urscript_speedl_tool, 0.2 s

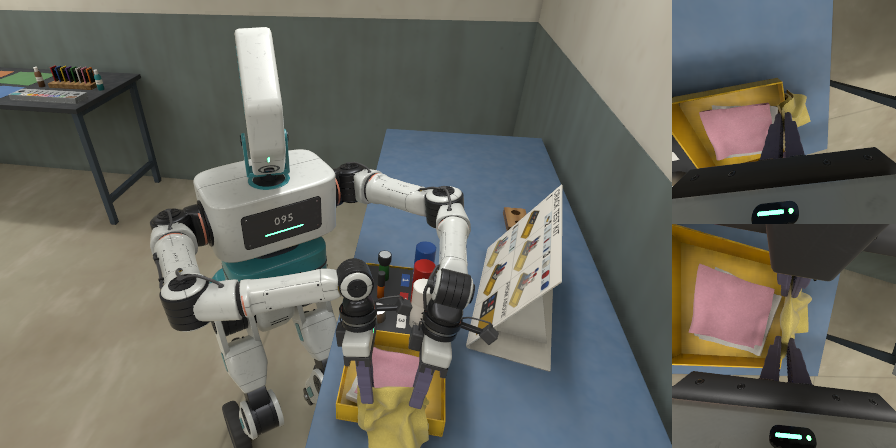R 52 795 556, 10 97 -22, -18 -20 -96, 11. L 147 794 542, -18 97 -17, -18 -20 -96, 4. Base. Camera 888, -1 57 82, 100 1 0

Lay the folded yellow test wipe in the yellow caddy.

speedl(in_tool([-0.007, -0.072, 0.022, 0.12, 0.04, 0.03]), a=5) # right
rq_move(244) # right
speedl(in_tool([-0.002, -0.074, 0.024, 0.11, 0.00, -0.02]), a=5) # left
rq_move(255) # left
set_base([0.000, 0.000, 0.00])
